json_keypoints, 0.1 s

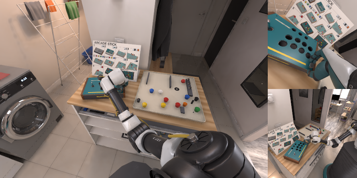R 563 -329 76, 0 0 -100, 74 -67 0, 27, tips 15 25 124, 24 67 125, 6 68 125, -9 40 65, -22 39 59. Base. Head -38 42. Camera 70 -54 611, 57 -46 -69, -61 -79 2
{"arm": {"points": [562.9, -328.9, 195.9, 545.0, -313.3, 75.9, 580.2, -344.8, 75.9], "thumb": [15.0, 25.4, 123.9], "index": [24.1, 67.0, 124.9], "middle": [6.0, 68.1, 125.0], "ring": [-9.5, 40.2, 65.1], "little": [-21.6, 38.8, 59.0]}, "base": [0.0, 0.0, 0.000], "head": [-0.662, 0.733]}

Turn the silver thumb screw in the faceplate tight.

{"arm": {"points": [563.1, -329.4, 195.9, 539.5, -323.5, 76.0, 586.0, -335.4, 75.9], "thumb": [14.8, 25.3, 123.8], "index": [24.1, 67.2, 125.0], "middle": [6.1, 67.4, 125.2], "ring": [-9.5, 40.3, 65.3], "little": [-21.4, 38.9, 59.4]}, "head": [-0.661, 0.733]}
